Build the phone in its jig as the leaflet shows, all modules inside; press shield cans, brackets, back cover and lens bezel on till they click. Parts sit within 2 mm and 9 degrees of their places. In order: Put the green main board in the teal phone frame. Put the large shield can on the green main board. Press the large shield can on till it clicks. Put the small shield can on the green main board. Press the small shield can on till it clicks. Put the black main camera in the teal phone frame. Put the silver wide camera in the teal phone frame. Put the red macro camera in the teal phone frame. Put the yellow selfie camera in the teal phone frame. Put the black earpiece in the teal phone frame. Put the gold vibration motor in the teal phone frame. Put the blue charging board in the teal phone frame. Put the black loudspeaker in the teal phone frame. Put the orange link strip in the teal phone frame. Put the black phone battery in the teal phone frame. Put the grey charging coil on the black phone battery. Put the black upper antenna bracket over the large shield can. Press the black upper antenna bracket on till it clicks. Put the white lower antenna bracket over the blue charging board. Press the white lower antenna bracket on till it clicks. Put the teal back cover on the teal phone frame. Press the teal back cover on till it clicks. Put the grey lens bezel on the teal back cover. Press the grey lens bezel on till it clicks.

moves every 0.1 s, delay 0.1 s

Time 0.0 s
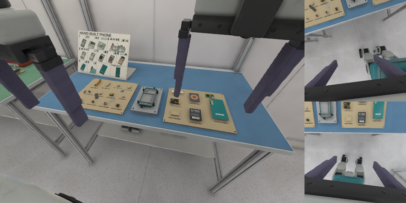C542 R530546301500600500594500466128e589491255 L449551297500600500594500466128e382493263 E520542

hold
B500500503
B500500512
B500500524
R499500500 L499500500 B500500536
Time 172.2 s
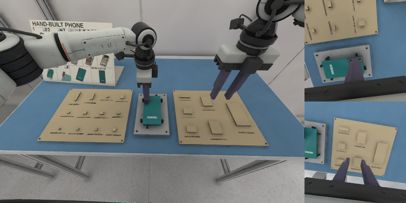C550 R560584326500600500600500499040e615512274 L494607344500600500502500600000e429536307 E502550

L502501500
hold
L500502500
hold
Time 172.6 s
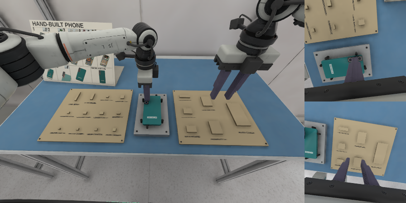C550 R560584326500600500600500499040e615512274 L494607344500600500502500600000e429536307 E502550

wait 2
L500501500
L500504500
L500507500
L500509500
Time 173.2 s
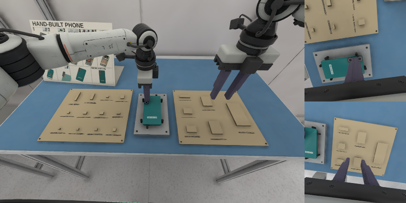C550 R560584326500600500600500499040e615512274 L494608345500600500502500600000e429536307 E502550

L500511500
L500513500
hold
hold
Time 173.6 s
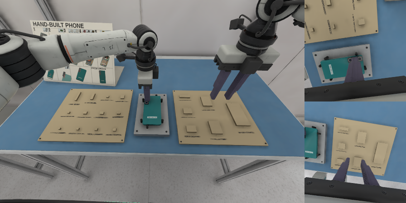C550 R560584326500600500600500499040e615512274 L494608345500600501502499600000e429537307 E502550

hold
L500506500
L498498500
L489487498
L477476496500500500540
L464475493
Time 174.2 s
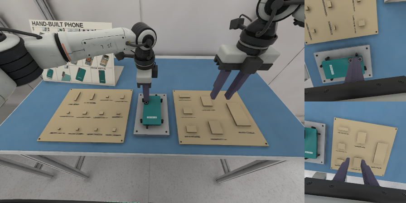C550 R560584325500600500600500498040e614512274 L492606344500600500502500600000e427535306 E502550

L455480491
L451483491
L449484491
L449484490
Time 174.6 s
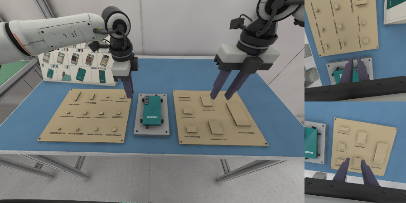C550 R560584326500600500600500499040e615512274 L474596341500600501502499600025e410531301 E502550

L449484490
L451485491
L453486491
L459488492
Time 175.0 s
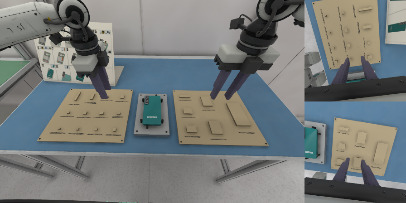C550 R560584326500600500600500499040e615512274 L452590337500600501502499600040e392529291 E502550

L467490494
L477493496
L486496497
L493498499
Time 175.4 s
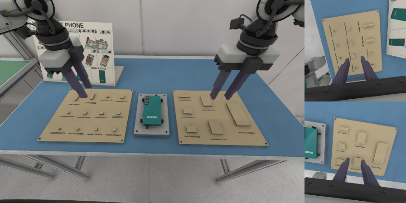C550 R560584326500600500600500499040e615512274 L437585334500600500502500600040e383529283 E502550

hold
hold
hold
hold
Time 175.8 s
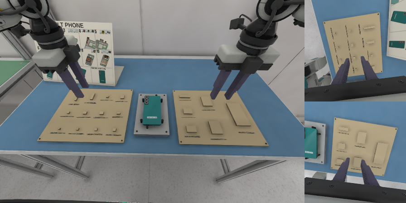C550 R560584326500600500600500499040e615512274 L435584334500600500502500600040e382529282 E502550

hold
hold
hold
hold
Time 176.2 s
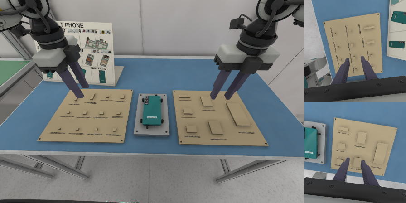C550 R560584326500600500600500499040e614512274 L435585334500600500502500600040e382529282 E502550

hold
hold
hold
hold
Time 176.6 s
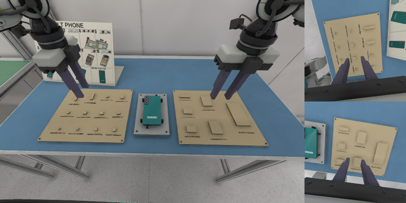C550 R560584326500600500600500499040e614512274 L435585334500600500502500600040e382529282 E502550

done
